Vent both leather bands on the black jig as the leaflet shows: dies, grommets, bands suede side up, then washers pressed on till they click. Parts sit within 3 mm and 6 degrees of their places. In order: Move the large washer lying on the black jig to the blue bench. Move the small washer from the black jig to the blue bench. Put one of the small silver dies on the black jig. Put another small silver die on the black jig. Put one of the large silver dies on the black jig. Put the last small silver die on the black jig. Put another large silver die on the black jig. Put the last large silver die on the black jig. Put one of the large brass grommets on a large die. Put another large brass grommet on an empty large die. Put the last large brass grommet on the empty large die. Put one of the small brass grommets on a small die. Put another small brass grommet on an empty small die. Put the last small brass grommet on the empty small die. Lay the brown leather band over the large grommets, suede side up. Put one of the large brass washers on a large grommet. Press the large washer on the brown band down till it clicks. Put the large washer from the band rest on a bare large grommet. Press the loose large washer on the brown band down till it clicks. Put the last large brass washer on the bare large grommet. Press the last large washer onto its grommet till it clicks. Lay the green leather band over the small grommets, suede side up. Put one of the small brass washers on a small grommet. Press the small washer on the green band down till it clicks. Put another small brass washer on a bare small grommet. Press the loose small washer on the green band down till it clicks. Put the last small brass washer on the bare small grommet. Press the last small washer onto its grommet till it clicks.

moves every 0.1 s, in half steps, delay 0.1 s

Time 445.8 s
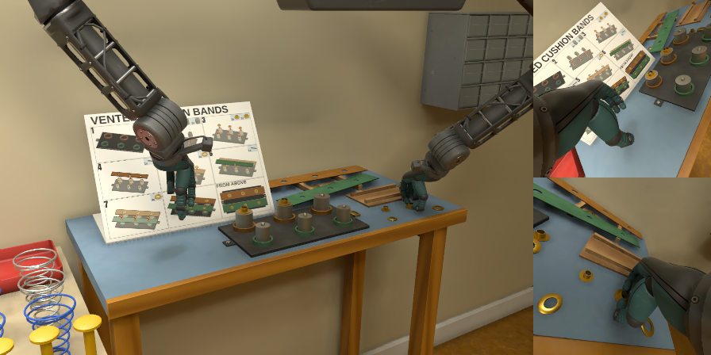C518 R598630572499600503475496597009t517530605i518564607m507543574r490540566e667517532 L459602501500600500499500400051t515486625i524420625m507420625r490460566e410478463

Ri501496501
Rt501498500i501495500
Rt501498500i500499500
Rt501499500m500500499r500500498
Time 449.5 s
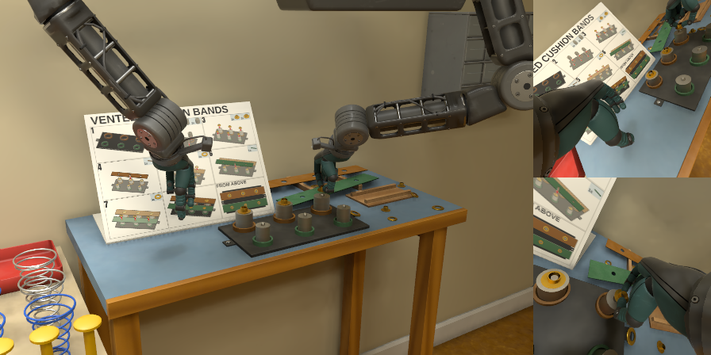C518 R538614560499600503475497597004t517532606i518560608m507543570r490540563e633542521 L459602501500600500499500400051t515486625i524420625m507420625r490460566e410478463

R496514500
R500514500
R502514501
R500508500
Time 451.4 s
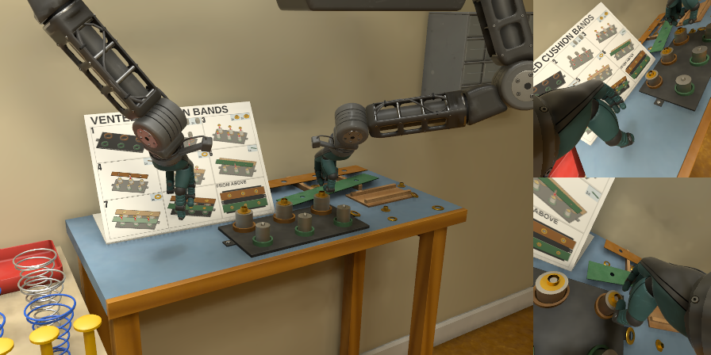C518 R540612560499600503478496597009t517529606i518563608m506543574r490540566e633542520 L459602501500600500499500400051t515486625i524420625m507420625r490460566e410478463

R593470513500520500500t500503500i500499500
R604488512500520500500t500499500i500498499
R606496513500520500500t500499500m500500499r500500498
R606506513501520498500m500500501r500501500e565452507
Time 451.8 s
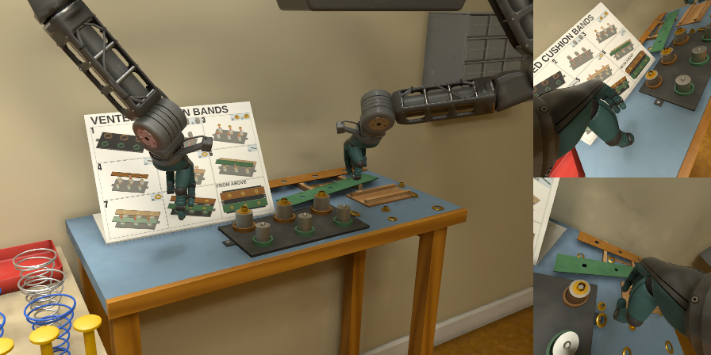C518 R559606562499600503491497600007t517531606i518562608m506543574r490540566e647534519 L459602501500600500499500400051t515486625i524420625m507420625r490460566e410478463

R604520512501520498500t500501500m500500499r500500499
R591544512500520500500i500499500m500500498r500500499
R570568510500520500500r500500498
R541574506500518500500t501501500i500501500m500500502r500500502
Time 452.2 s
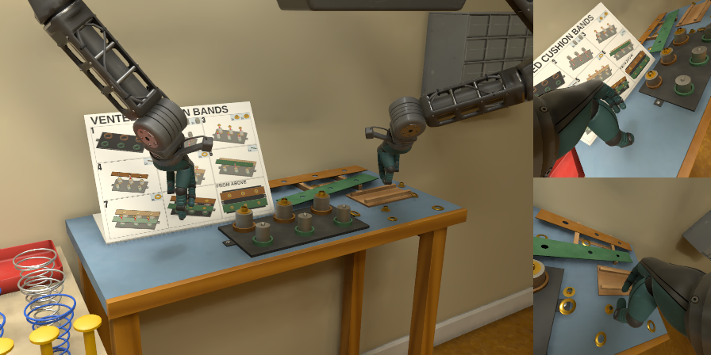C518 R579612565500600504506496600006t517531606i518561607m506543572r490540564e658525520 L459602502500600500499500400051t515486625i524420625m507420625r490460566e410478463

R519560502501512498500m500500502r500500502
R505538502501508498500t500501500m500500502
R501518503
R500506500
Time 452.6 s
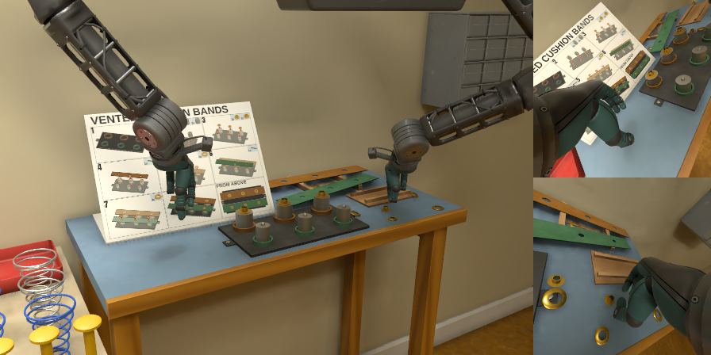C518 R584623566501600504514496599005t518532606i518562607m506543574r490540566e655527518 L459602501500600500499500400051t515486625i524420625m507420625r490460566e410478463

hold
hold
hold
R500500500
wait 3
R493512501
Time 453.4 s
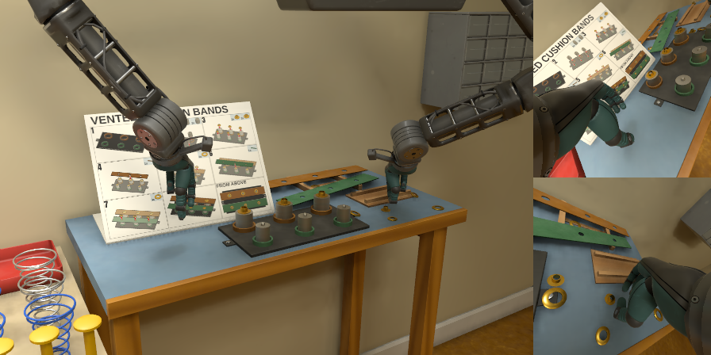C518 R584623566501600504514496599005t517532606i518562607m506543574r490540566e655528518 L459602501500600500499500400051t515486625i524420625m507420625r490460566e410478463

R488524501
R486528502e481516507
R490526502
R495522502
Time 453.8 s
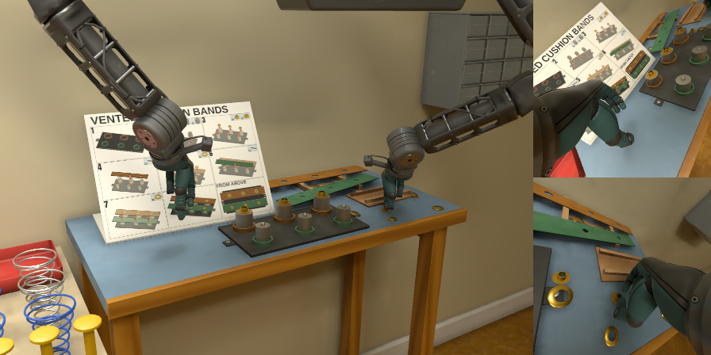C518 R581628566501600504514496599005t517532606i518562607m506543574r490540566e652530519 L459602501500600500499500400051t515486625i524420625m507420625r490460566e410478463

R496518498
hold
hold
Rt500504501i500496501
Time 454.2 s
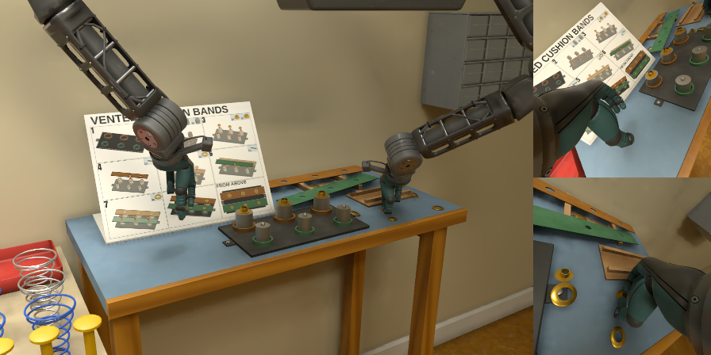C518 R581630566501600504514496599005t517533606i518562607m506543574r490540566e650532519 L459602502500600500499500400051t515486625i524420625m507420625r490460566e410478463

hold
Ri500496501
Rt500499500i500499500
Ri500499499m500500499r500500499
Rt501499499m500500498r500500498
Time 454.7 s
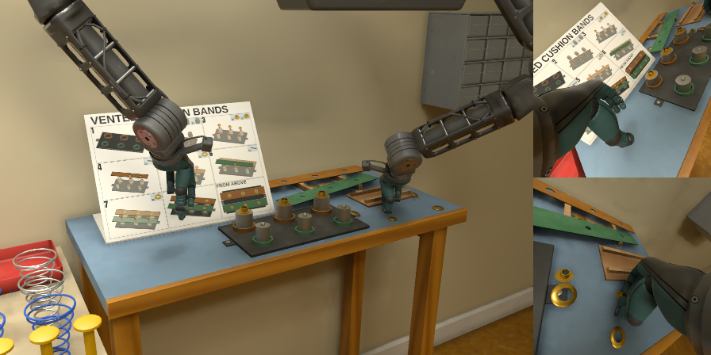C518 R581630566501600504514496599001t517534606i518559608m506543574r490540566e650532519 L459602502500600500499500400051t515486625i524420625m507420625r490460566e410478463

Rm500500497r500500497
Rt500501500
R501500498
R501486498
R501466498500498500500
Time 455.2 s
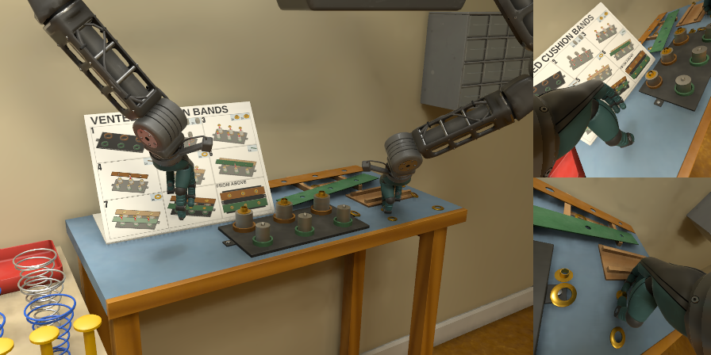C518 R581630566501600504514496599002t517534606i518559607m506543571r490540563e650532519 L459602502500600500499500400051t515486625i524420625m507420625r490460566e410478463

R495440496500492500500i500499500
R487424490500484500500
R467422476500480500500
R442432463500478500500e507496499
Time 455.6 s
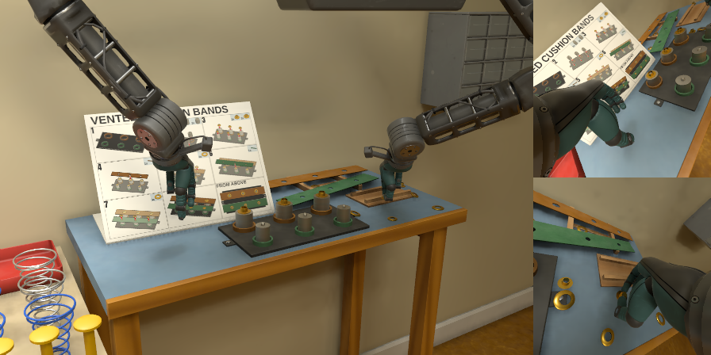C518 R580619565501600504509496600002t517534606i518559608m506543571r490540563e655528519 L459602501500600500499500400051t515486625i524420625m507420625r490460566e410478463

R424456450500476500500e482514492
R413478445500476500500e465526484
R408494441500476500500e453530479
R408498441500476500500e447532481
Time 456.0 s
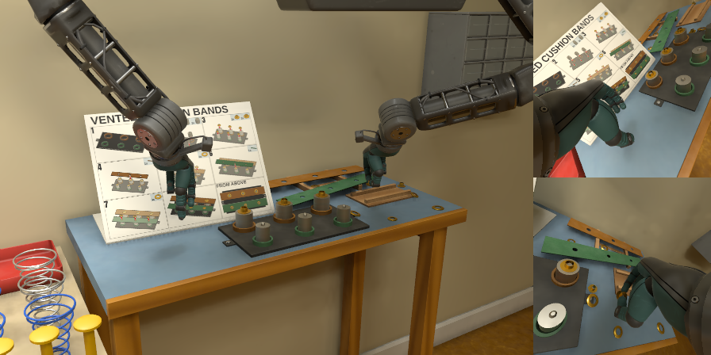C518 R566609556500600504492496600002t517534606i518559608m506543571r490540563e653529517 L459602502500600500499500400051t515486625i524420625m507420625r490460566e410478463

R410500442499476502500e446530482
R411500440499476502500e446530484
R408500441500476500500e441528484
R408500441500476500500e439526485
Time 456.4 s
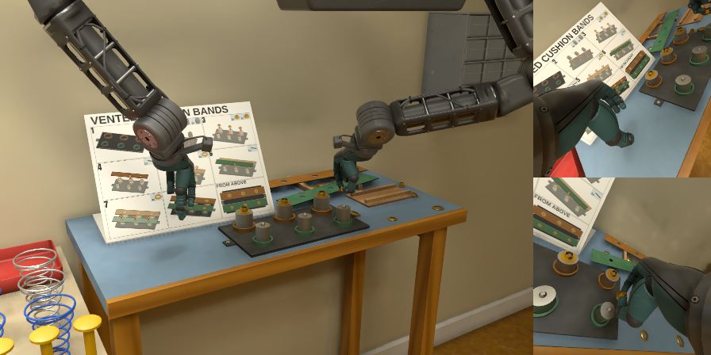C518 R547609543499600504475496597002t517534606i518559608m506543571r490540563e641536513 L459602501500600500499500400051t515486625i524420625m507420625r490460566e410479463

R410500442499478502500e438522487
R410500442499478502500
R410500442500476500500
R410500442500476500500
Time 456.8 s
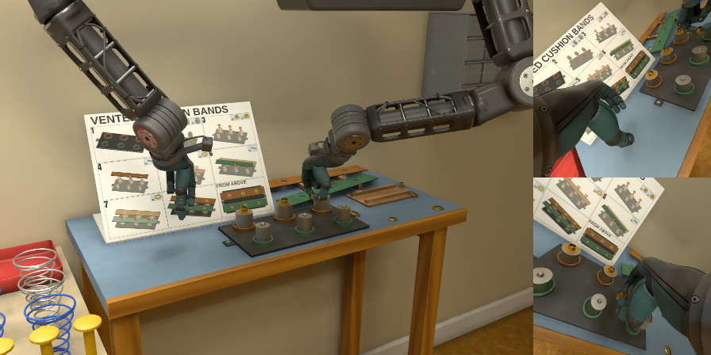C518 R525609529499600503458496590002t517534606i518559608m506543571r490540563e624542509 L459602501500600500499500400051t515486625i524420625m507420625r490460566e410478463

R413504441500476500500
R417508445499478502500
R438514461499482502500e448510503
R462518476498488499500e467508509
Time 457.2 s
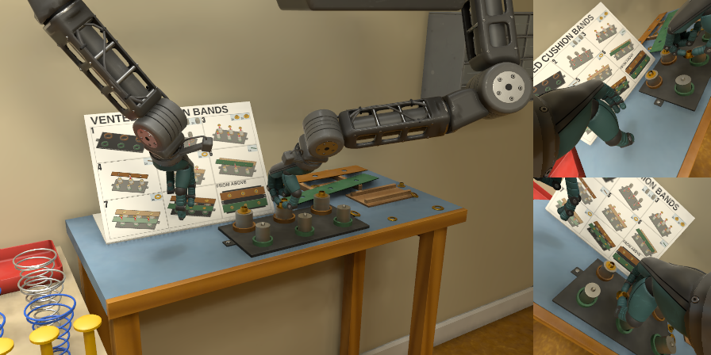C518 R509610518498600503445496583002t517534606i518559608m506543571r490540563e614543507 L459602501500600500499500400051t515486625i524420625m507420625r490460566e410478463

R484514491498494499500
R494506495
hold
hold
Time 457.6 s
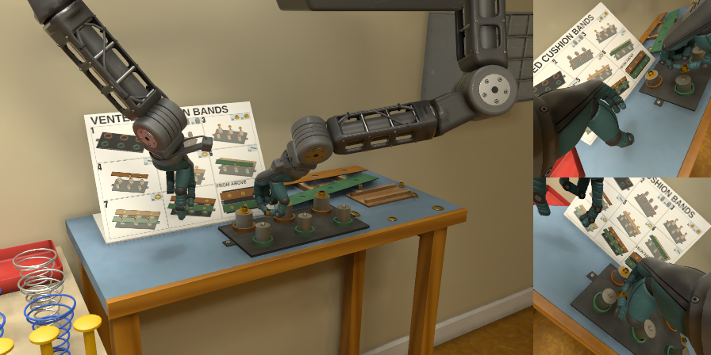C518 R504613515498600502440497580002t517534606i518559608m506543571r490540563e609544508 L459602501500600500499500400051t515486625i524420625m507420625r490460566e410478463

R500500500
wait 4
R493504497501500503500
R486508492
R483510488498500504500
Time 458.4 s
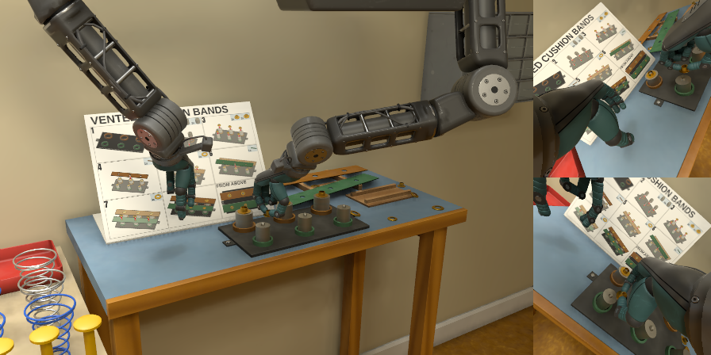C518 R504613515498600503440496580002t517534606i518559608m506543571r490540563e608544508 L459602501500600500499500400051t515486625i524420625m507420625r490460566e410478463

R485510489
R491512496
R496514498
R500516500
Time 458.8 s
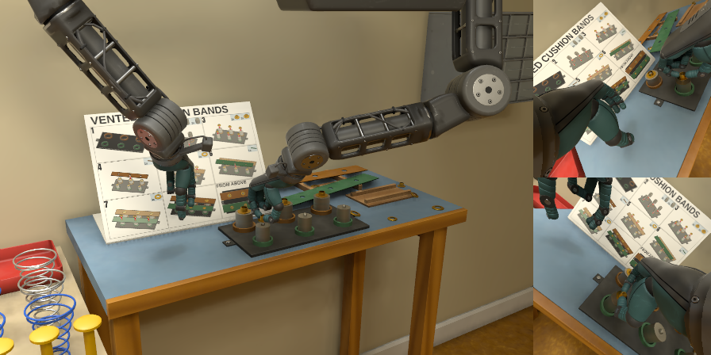C518 R501615513496600502440496580002t517534606i518559608m506543571r490540563e605544507 L459602501500600500499500400051t515486625i524420625m507420625r490460566e410478463

R500514500
R500508500
hold
hold
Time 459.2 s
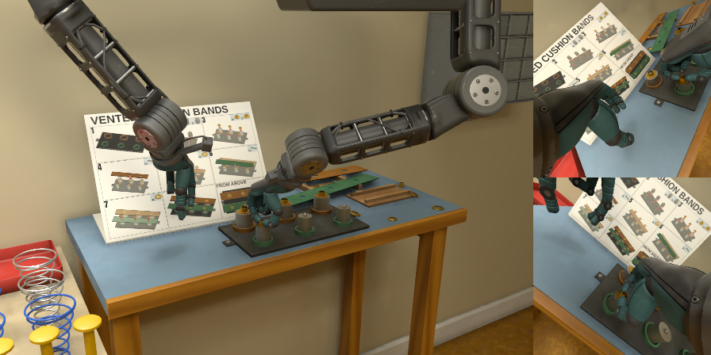C518 R500618513496600502440496580002t517534606i518559608m506543571r490540563e604545508 L459602501500600500499500400051t515486625i524420625m507420625r490460566e410478463

hold
Rt500499500i500499500
Rt500497501i500502500
Rt500495502i499505500
Rt500495501i499506500
hold
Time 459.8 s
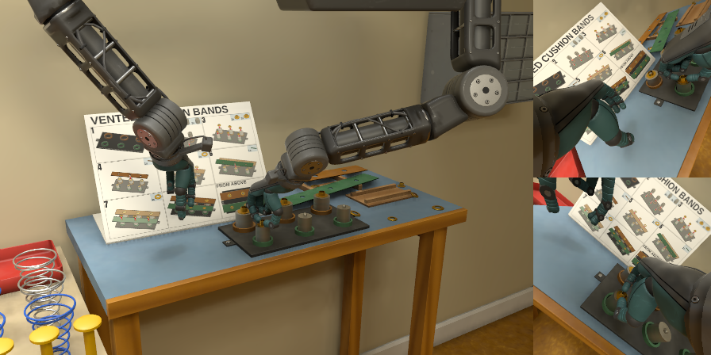C518 R501618513496600502440496580006t517531606i518562608m506543571r490540563e605545508 L459602501500600500499500400051t515486625i524420625m507420625r490460566e410478463

Rt500496500
hold
R500490500t501500500i500499499m500500503r500500503
R501470503t500502500i500498499m500500502r500500502
